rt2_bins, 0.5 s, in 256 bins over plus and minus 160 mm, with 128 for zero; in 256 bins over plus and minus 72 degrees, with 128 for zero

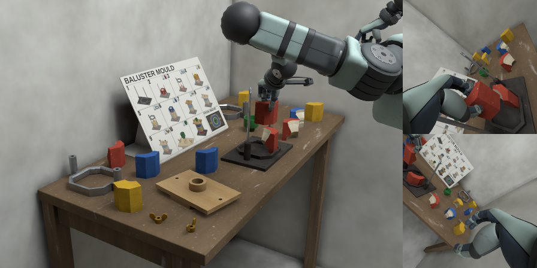R 439 -290 321, 0 0 -100, 94 34 0, 43, tips 13 11 104, 20 67 105, 5 67 105, -8 34 55. L 467 131 189, 20 -8 -98, -91 36 -21, 24, tips 13 -21 104, 20 -57 105, 5 -57 105, -8 -36 47. Base. Camera -493 1042 598, 77 -53 -36, -56 -83 0

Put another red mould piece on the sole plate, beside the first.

0 128 128 128 128 128 128 117 128 128 128 128 128 128 128 128 128 128 128 128 128 127 109 128 128 129 228 128 129 128 128 128 128 128 128 128 128 128 128 128 128 128
